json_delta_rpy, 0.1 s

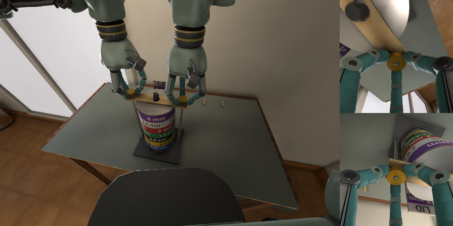R 386 -59 297, 0 0 -100, 51 86 0, 25, tips 0 -21 146, 17 10 146, -19 9 147. L 430 104 298, 0 0 -100, -95 31 0, 25, tips 0 21 146, 18 -10 146, -18 -10 146. Base. Head -3 47. Camera 106 -4 537, 68 -4 -73, -6 -100 0

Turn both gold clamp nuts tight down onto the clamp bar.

{"right": {"position": {"x": 0.7, "y": 0.1, "z": -0.5}, "rotation": {"roll": 0.0, "pitch": 0.0, "yaw": 10.1}, "grip": 0.21, "thumb": {"thumb_x": 0.0, "thumb_y": -1.8, "thumb_z": 0.3}, "index": {"index_x": 1.6, "index_y": 1.3, "index_z": 0.3}}, "left": {"position": {"x": -0.1, "y": -0.1, "z": 0.5}, "rotation": {"roll": 0.0, "pitch": 0.0, "yaw": 9.5}, "grip": 0.21, "thumb": {"thumb_x": 0.0, "thumb_y": 1.7, "thumb_z": 0.3}, "index": {"index_x": 1.5, "index_y": -1.3, "index_z": 0.4}, "middle": {"middle_x": -2.2, "middle_y": -2.1, "middle_z": 0.6}}}
